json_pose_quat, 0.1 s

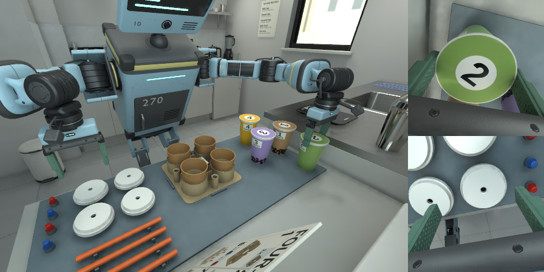R 379 -356 139, 0 0 -100, -5 -100 0, 94. L 651 328 127, 0 0 -100, -5 -100 0, 88. Base. Camera 883 -322 446, -71 51 -48, 58 82 1
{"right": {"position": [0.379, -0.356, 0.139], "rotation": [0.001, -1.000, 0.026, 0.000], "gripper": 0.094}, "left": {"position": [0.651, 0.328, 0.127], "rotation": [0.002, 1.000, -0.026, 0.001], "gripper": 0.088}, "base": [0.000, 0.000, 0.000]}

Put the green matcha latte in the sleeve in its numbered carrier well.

{"left": {"position": [0.651, 0.328, 0.149], "gripper": 0.079}}
